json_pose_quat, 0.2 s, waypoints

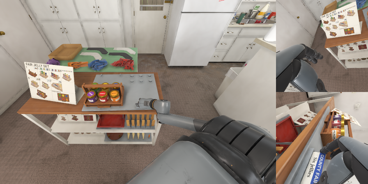R 495 -357 60, 59 -39 -71, 61 79 6, 60, tips 17 -6 124, 28 98 126, 6 44 72, -13 40 64. L 416 421 445, 0 0 -100, -100 0 0, 96, tips 17 13 122, 29 -106 123, 6 -107 125, -18 -107 121. Base. Head -35 46. Camera 116 -46 691, 57 -40 -72, -57 -82 0
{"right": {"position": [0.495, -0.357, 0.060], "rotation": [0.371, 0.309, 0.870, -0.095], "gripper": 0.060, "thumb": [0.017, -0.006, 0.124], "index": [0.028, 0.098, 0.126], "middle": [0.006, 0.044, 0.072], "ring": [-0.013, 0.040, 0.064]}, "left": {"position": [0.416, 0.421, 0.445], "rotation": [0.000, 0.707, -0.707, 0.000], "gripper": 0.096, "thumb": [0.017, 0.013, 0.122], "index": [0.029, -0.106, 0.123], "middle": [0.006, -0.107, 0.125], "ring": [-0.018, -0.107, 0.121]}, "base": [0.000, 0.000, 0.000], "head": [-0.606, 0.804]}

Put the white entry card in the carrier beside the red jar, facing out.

{"right": {"rotation": [0.372, 0.309, 0.871, -0.094], "gripper": 0.046, "thumb": [0.017, -0.003, 0.124], "index": [0.028, 0.097, 0.126], "middle": [0.006, 0.044, 0.070], "ring": [-0.013, 0.040, 0.062]}, "head": [-0.605, 0.803]}
